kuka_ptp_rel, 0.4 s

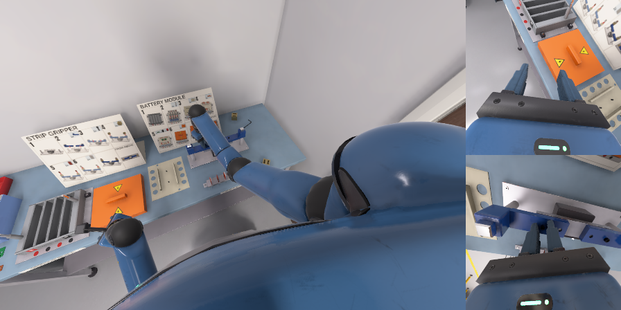R joints -12 39 66 0 -105 169, 641 -101 123, 0 0 -100, 38 -93 0, 18. L joints 0 -23 142 -37 -87 -134, 364 352 180, 43 61 -67, 82 -57 0, 59. Torso joints 745. Base. Camera 95 -28 809, 51 -22 -83, -41 -91 0

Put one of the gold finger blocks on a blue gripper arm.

R: PTP_REL {A1 1.20, A2 -8.21, A3 16.13, A4 -2.69, A5 -5.89, A6 -20.25}
R: GRIP(26.5)
